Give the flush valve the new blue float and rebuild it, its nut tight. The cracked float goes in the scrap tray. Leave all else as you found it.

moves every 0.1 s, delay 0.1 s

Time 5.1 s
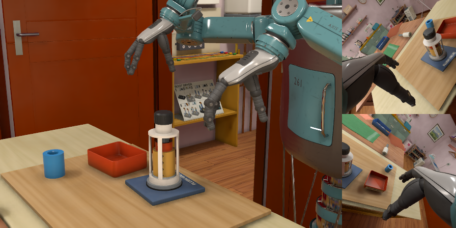C514 R487546549500600500405500468096t515488623i521606624m504606625e517525625 L532556457500600500595500532096t515512623i521394624m504394625e602534414

hold
B504497497
B513488490
B525477482
B534469476
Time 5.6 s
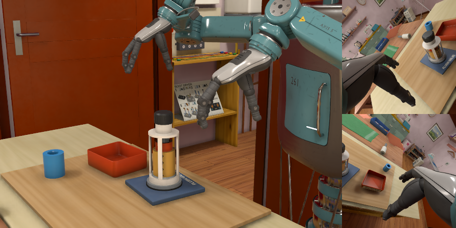C514 R481545556500600500404500471096t515488623i521606624m504606625e513525631 L524556462500600500596500529096t515512623i521394624m504394625e592534417

B537467473
B533470475
B524478482
B512489491
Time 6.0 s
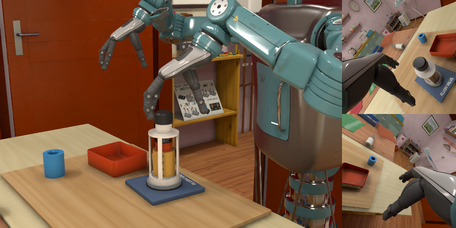C514 R465546573500600500403500477096t515488623i521606624m504606625e503525644 L501557477500600500597500523096t515512623i521394624m504394625e569534426

hold
hold
hold
hold
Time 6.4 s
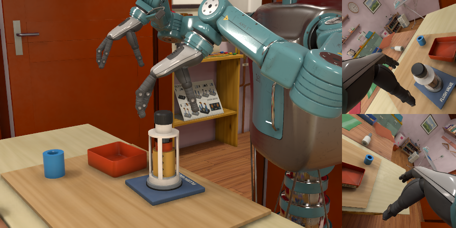C514 R464546575500600500402500478096t515488623i521606624m504606625e501525648 L499556479500600500598500522096t515512623i521394624m504394625e563534429

hold
hold
L500499503500505500500t500499500i500501500m500501500
L498499508500510500500t500494501i500506501m500507500
